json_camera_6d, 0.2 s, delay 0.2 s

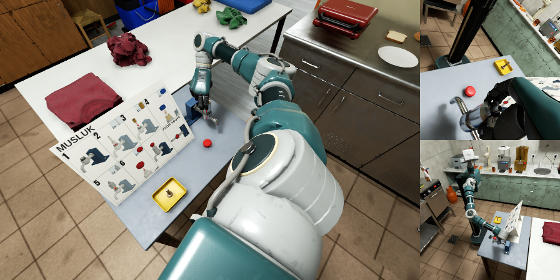R -18 -155 772, 1 54 84, -19 83 -52, 34, tips 15 22 124, 24 72 125, 6 70 125, -10 43 56, -22 42 51. Base. Head -57 57. Camera 729, 0 -54 -84
{"arm": {"position": [-0.018, -0.155, 0.772], "rotation": [0.981, 0.156, -0.113, -0.193, 0.829, -0.524], "gripper": 0.034, "thumb": [0.015, 0.022, 0.124], "index": [0.024, 0.072, 0.125], "middle": [0.006, 0.070, 0.125], "ring": [-0.010, 0.043, 0.056], "little": [-0.022, 0.042, 0.051]}, "base": [0.000, 0.000, 0.000], "head": [-0.999, 0.998]}

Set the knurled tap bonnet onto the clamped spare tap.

{"arm": {"position": [-0.017, -0.150, 0.780], "rotation": [0.981, 0.157, -0.114, -0.193, 0.830, -0.524], "gripper": 0.019, "thumb": [0.017, 0.038, 0.120], "index": [0.023, 0.063, 0.123], "middle": [0.006, 0.063, 0.123], "ring": [-0.010, 0.043, 0.056], "little": [-0.022, 0.042, 0.050]}, "base": [0.000, 0.000, 0.000], "head": [-0.999, 0.997]}
